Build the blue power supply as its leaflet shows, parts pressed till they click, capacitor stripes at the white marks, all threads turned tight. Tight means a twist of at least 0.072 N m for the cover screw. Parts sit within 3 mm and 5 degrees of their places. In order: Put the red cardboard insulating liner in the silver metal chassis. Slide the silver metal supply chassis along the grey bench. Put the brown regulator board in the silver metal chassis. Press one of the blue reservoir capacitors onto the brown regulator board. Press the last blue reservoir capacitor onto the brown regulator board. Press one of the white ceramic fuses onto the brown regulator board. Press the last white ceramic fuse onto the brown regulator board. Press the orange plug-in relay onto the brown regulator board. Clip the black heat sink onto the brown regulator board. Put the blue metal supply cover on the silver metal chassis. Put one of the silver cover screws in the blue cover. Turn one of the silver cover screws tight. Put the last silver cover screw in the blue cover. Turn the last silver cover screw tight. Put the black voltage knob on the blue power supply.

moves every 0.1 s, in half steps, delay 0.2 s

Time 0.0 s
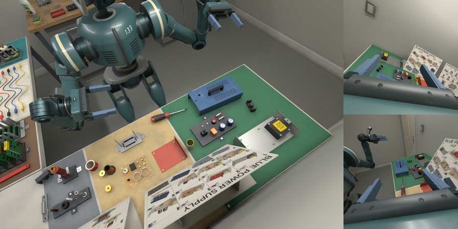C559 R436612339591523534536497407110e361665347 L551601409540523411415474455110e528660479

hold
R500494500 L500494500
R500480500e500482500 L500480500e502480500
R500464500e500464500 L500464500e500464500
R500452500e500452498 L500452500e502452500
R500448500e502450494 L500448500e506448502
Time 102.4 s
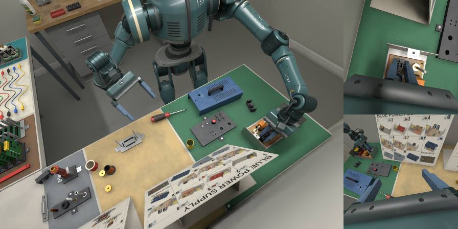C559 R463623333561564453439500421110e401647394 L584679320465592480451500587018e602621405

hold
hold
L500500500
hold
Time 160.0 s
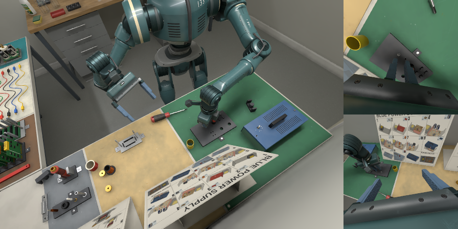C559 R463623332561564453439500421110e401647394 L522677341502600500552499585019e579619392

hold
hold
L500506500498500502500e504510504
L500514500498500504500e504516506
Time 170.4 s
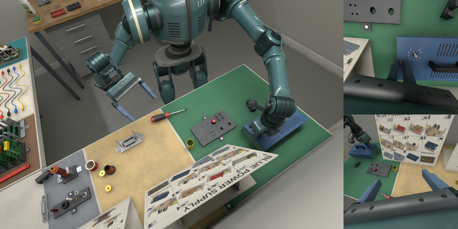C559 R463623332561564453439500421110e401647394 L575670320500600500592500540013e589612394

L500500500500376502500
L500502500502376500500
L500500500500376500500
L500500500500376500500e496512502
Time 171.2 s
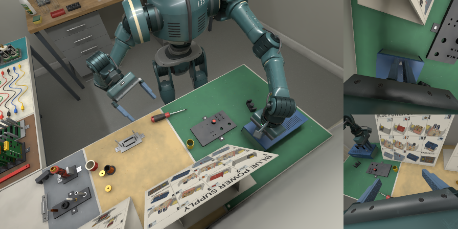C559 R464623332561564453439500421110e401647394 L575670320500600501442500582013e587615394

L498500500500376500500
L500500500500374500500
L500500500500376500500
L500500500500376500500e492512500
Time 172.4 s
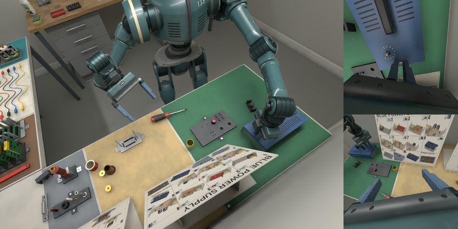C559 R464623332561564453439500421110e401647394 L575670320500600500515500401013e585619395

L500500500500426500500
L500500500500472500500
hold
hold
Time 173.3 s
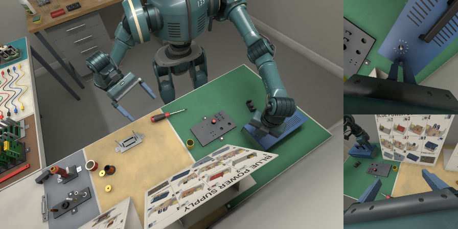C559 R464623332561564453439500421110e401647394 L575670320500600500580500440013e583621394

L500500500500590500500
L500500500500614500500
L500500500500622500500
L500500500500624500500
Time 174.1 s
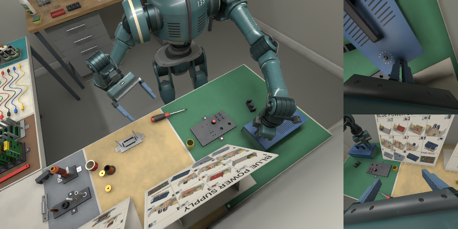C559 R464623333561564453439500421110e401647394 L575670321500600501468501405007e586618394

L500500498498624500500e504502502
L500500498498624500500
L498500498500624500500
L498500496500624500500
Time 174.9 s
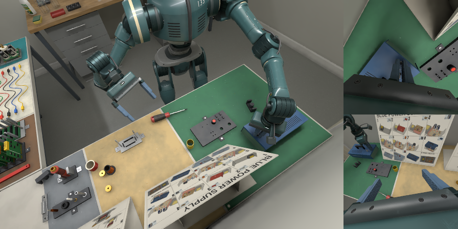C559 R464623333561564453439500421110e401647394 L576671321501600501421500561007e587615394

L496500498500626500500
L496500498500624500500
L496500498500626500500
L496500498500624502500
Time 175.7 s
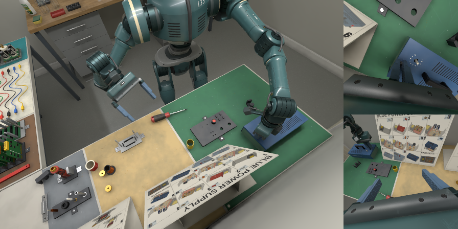C559 R464623332561564453439500421110e401647394 L576671320501600501576499565007e588612394

L496500500500550500500
hold
hold
L498500500500484502510e498508502
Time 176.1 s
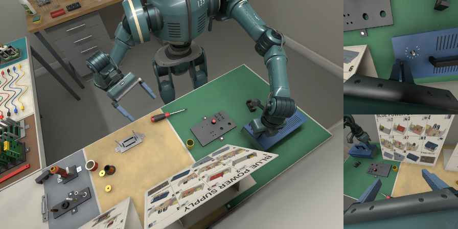C559 R464623332561564453439500421110e401647394 L576671320501600501599499515007e589611394

L498500500500464502506
L500500502500428500500
L500500502500396500500
L500500500500378500500
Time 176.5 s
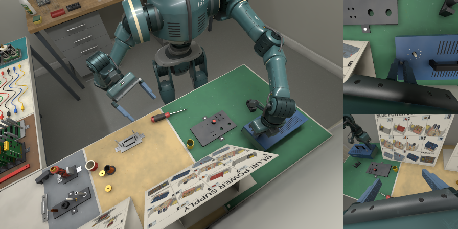C559 R463623332561564453439500421110e401646394 L575671320500600500597500526015e588612394

L502500500500376500500
L500500500500376500500
L500500500500376500500
L500500500500376502500
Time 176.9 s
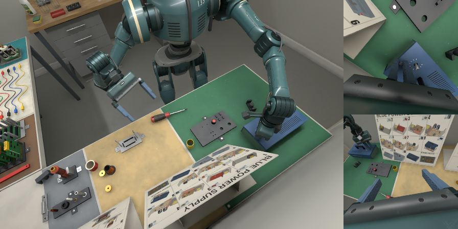C559 R464623332561564453439500421110e401647394 L575671320501600500538500592013e588613394

L500500500500374502500e496512500
L500500500500376500500
L500500500500376500500
L500498500500378500500
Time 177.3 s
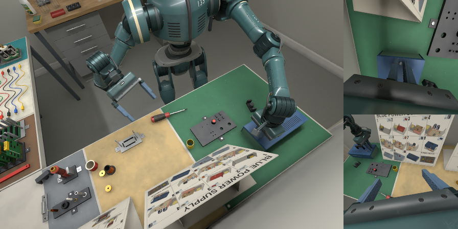C559 R464623332561564453439500421110e401647394 L575671320500600500451500587013e588614394

L500500500500376500500
L500500500500376500500
L500500500500376502500
L500500500500374502500
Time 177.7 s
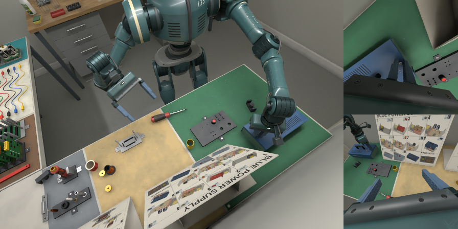C559 R464623332561564453439500421110e401647394 L575670320501600500402501518013e587615394

L500500500500376500500e492512500
L500500500500378500500
L500500500500376500500
L500500500502376500500
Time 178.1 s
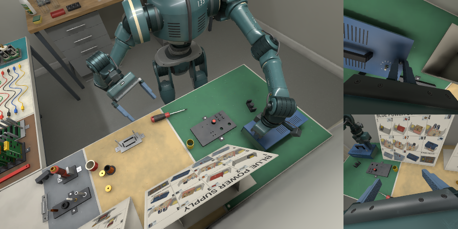C559 R464623332561564453439500421110e401647394 L575670320500600500425500434013e586617394

L500500500502376500500
L500500500500378500500
L500500500500376500500
L500500500500374500500e490514500
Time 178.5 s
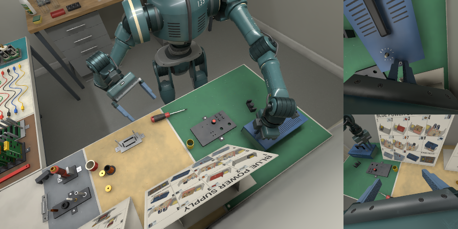C559 R464623332561564453439500421110e401647394 L576670320500600501503501400013e585618394

L498502500500384500500
L500502500500426500500
L500498500500472500500
hold
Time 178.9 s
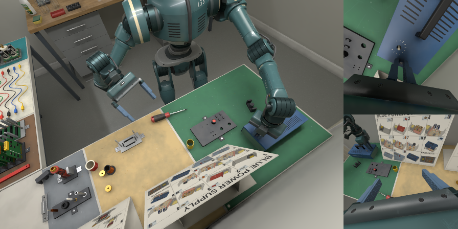C559 R464623332561564453439500421110e401647394 L575671320500600501572500431013e583621394

L500500500500500500500
hold
L500500500500502500486
L500500500500516500500
L500500500500536500500
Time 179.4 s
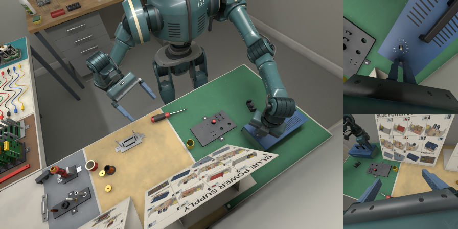C559 R464623332561564453439500421110e401647394 L575670320501600501580500440013e583621394

L500500500500572500500
L500500500500604500500
L500500500500620500500
L500500500500624500500
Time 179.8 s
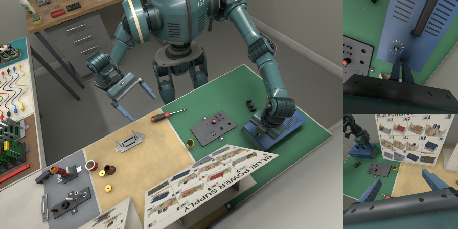C559 R464623332561564453439500421110e401647394 L575670320500600501553500415007e584620394

L500500500500626500500
L500500500500624500500
L500500498500624500500
L500500498498624500500
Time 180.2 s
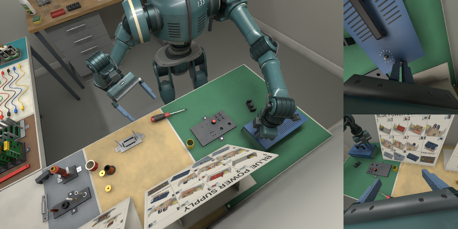C559 R464623333561564453439500421110e401647394 L575670321500600501468501405007e585618394

L500500498498624500500
L498500498498622500500
L498500498500622500500e498498500
L498500498500624500500
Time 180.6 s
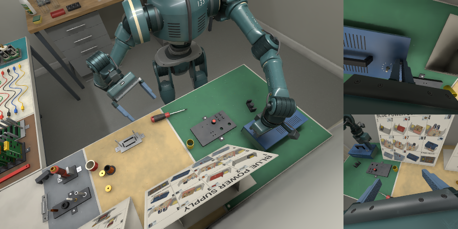C559 R464623333561564453439500421110e401647394 L576671321500600501406501466007e587616394

L498500498500624500500
L498500498498624500500
L498500498498624500500
L498500498500626500500
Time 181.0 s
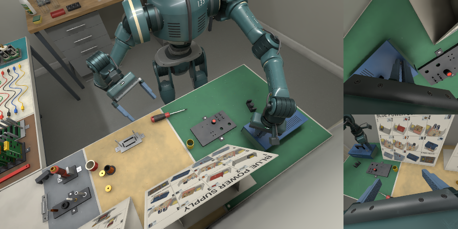C559 R464623333561564453439500421110e401647394 L576671321501600501409500542007e587615394

L496500498500624500500
L496500498500626500500
L496500498500624502500
L496500498500624502500
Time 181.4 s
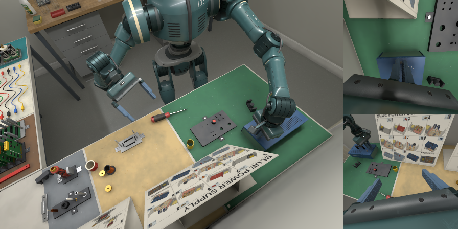C559 R464623332561564453439500421110e401647394 L576671321501600501486500599007e588614394

L496500500500624500500
L496500500500626500500
L496500500500626500500
L496500500500616500500
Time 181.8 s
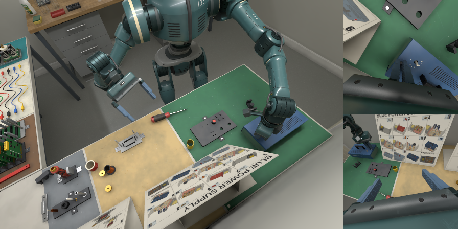C559 R464623332561564453439500421110e401647394 L576671320501600500568499573007e589612394

L498500500500574500500
L498500500500530500500
hold
hold
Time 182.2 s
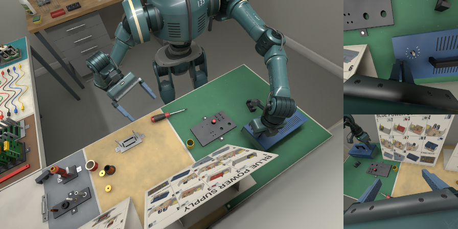C559 R464623332561564453439500421110e401647394 L576671320501600500599499515007e589611394

L498500500500484500510e496508500
L498500500500464500507
L500500500500428500500
L502500500500396500500
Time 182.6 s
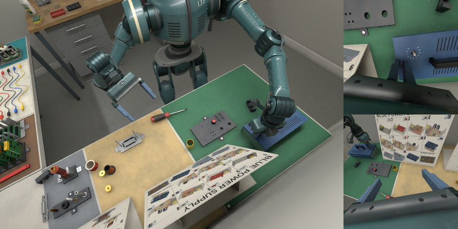C559 R464623332561564453439500421110e401647394 L575671320500600500598500518012e589612394

L502500500500380500500
L500500500500376502500
L500500500500376502500
L500502500500376500500
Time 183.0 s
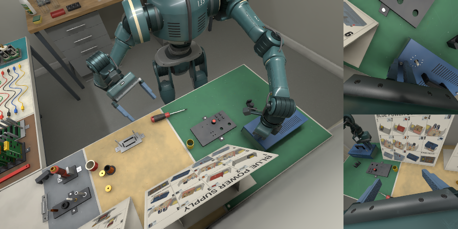C559 R464623332561564453439500421110e401647394 L575671320501600500567499575014e588612394

L500502500500376500500
L500500500500376500500
L500500500500376500500e496512502
L500500500500376500500
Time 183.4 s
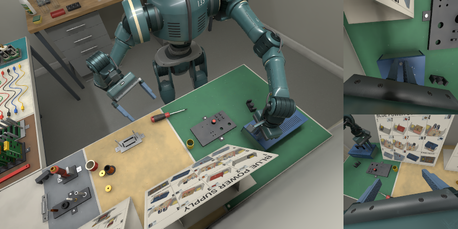C559 R464623332561564453439500421110e401647394 L575671320500600500472500596014e588613394

L498502500500376502500
L500500500500378500500
L500500500500376500500
L500500500500376500500
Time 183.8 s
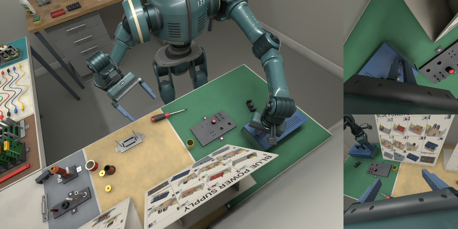C559 R464623332561564453439500421110e401647394 L575671320500600500408500539014e587615394

L500502500500376500500
L500500500500376500500
L500500500500376500500e492514502
L500500500500376502500
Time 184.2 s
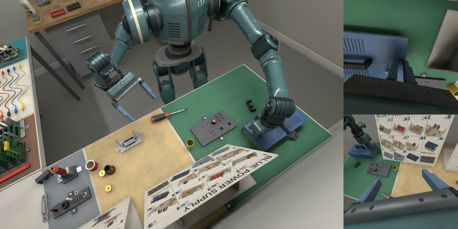C559 R464623332561564453439500421110e401647394 L575671320501600500412501452014e587616394

L500502500500376502500
L500500500500376500500
L500500502502376500500
L500500502500376500500
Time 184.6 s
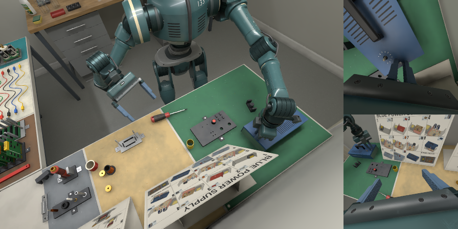C559 R464623332561564453439500421110e401647394 L576671320500600500482500402014e585619394

L500500500500376500500
L500500500500386500500
L500500500500426500500
L500500500500470500500
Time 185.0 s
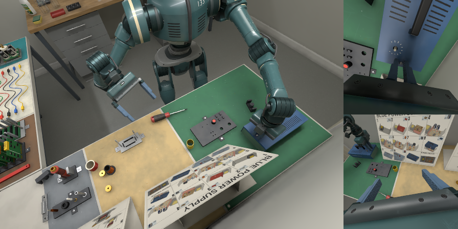C559 R464623332561564453439500421110e401647394 L575671320501600500556500417014e585620395

L500500500
hold
L500500500500504500486
L500500500500516500500
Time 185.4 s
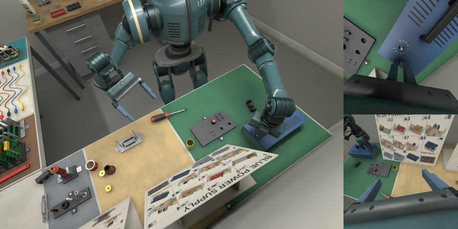C559 R464623332561564453439500421110e401647394 L575671320501600500581500441014e584621395

L502500500500536500500
L500500500500572500500
L500500500500604500500
L500500500500620500500e500498500
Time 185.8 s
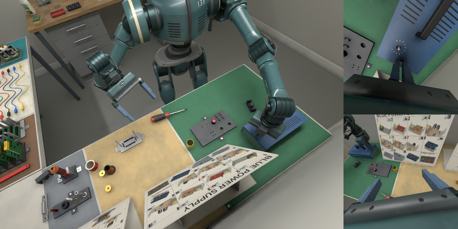C559 R464623332561564453439500421110e401647394 L575671320500600500568500427007e584620395

L500500500500624500500
L500500500500624500500
L500500498500626500500
L500500498498624500500
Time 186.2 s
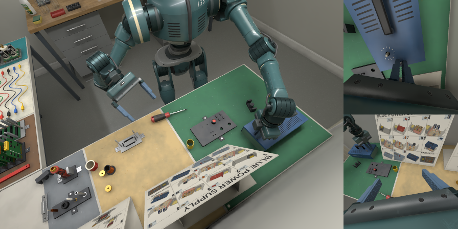C559 R464623332561564453439500421110e401647394 L575671320500600501501501400007e585619395

L500500498498624500500
L500500498500624500500
L500500498500624500500
L500500498498626500500
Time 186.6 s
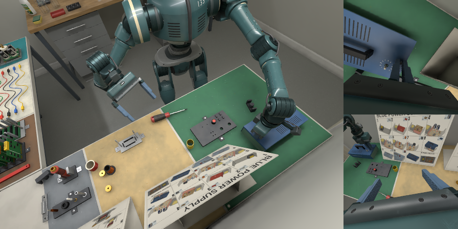C559 R464623333561564453439500421110e401647394 L575671321500600501423501437007e586617394

L498500498498624500500
L498500496500624500500
L498502496500626500500
L498502496498624500500
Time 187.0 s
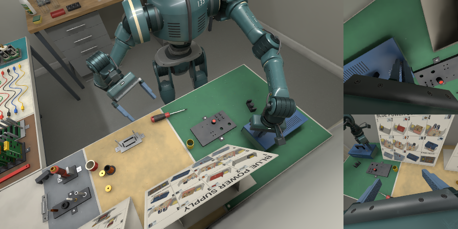C559 R464623332561564453439500421110e401647394 L576671321501600501405500531007e588616395

L498502498498624500500
L496502498500626500500e500500502
L496502498500626500500
L496502498500624500500
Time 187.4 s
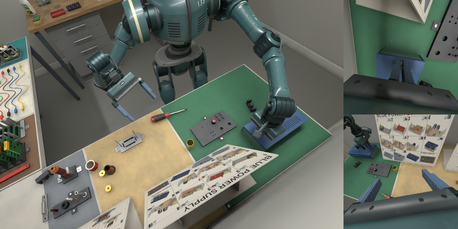C559 R464623332561564453439500421110e401647394 L576671321501600501464500593007e588614394

L496502498500626500500
L496502498500626500500
L496502500500626500500
L496502500500626500500
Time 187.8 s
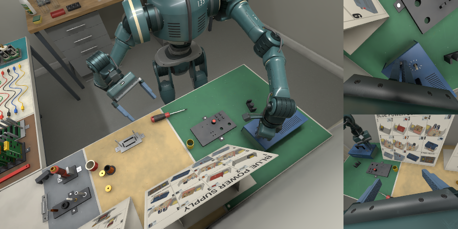C559 R464623333561564453439500421110e401647394 L576671320501600501550499587007e588613394

L496502500500616500500
L496502500500574500500
L498502500500532500500
hold
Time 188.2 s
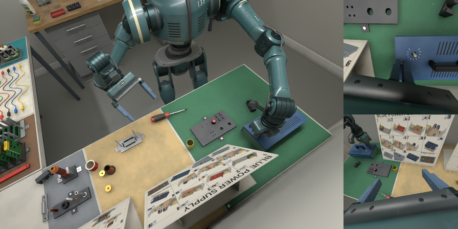C559 R464623332561564453439500421110e401647394 L576671320501600501598499521007e588611394

hold
L498502500500484500510
L498502500500462500506
L498502500500428500500
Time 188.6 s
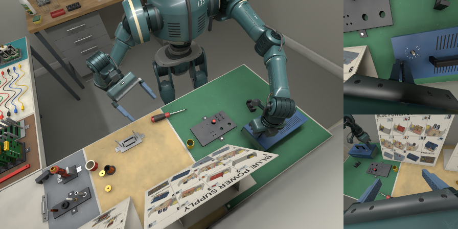C559 R464623332561564453439500421110e401647394 L576671320501600501599499515007e588611394

L498500500500400500500
L500500500500382500500e498510502
L502500500500380500500
L500500500500382500500
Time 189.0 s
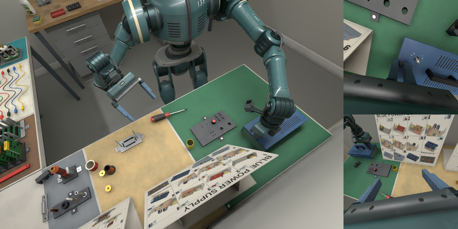C559 R463623332561564453439500421110e401647394 L575671320501600501575499566013e588612394

L500500500500380500500
L500500500500380500500
L500500500500380500500
L500500500500382500500
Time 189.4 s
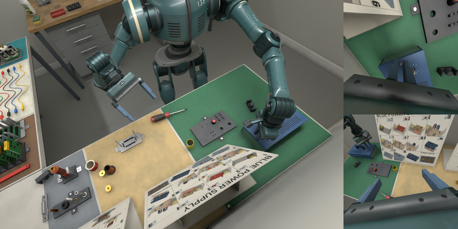C559 R464623332561564453439500421110e401647394 L575671320500600501499499600013e588613394

L500500500500380500500e496512502
L500500500500380500500
L500500500500380500500
L500500500500380500500
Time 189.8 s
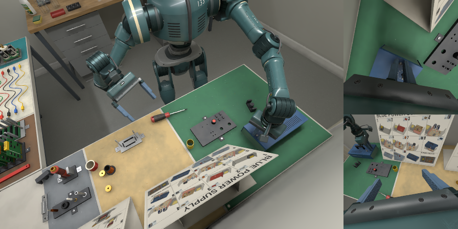C559 R464623332561564453439500421110e401647394 L575671320500600501424500565013e587614394

L500500500500380500500
L500500500500380500500
L500500500500380500500
L500500500500382500500
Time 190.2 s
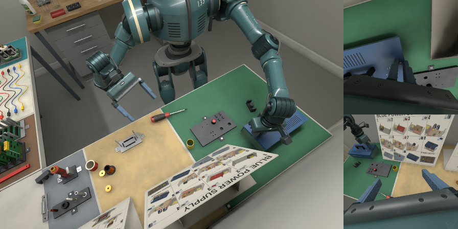C559 R464623332561564453439500421110e401647394 L575671320500600501401500484013e587616394

L500500500500380500500
L500500500500380500500e492512500
L500500500500380500500
L500502500500380500500
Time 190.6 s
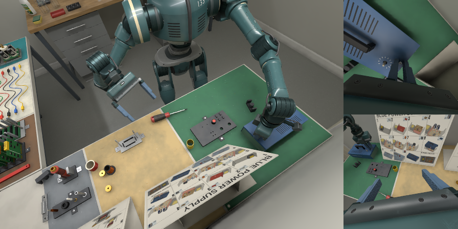C559 R464623332561564453439500421110e401647394 L575671320500600500448500415013e586617394

L500500500500380500500
L500500502502380502500
L500500500500388502500
L500502500500428500500
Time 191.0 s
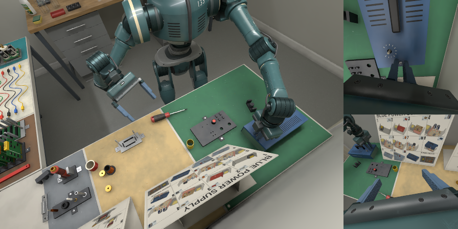C559 R464623332561564453439500421110e401647394 L575671320501600500530500405013e585619395

hold
L500500500500494500500
hold
hold
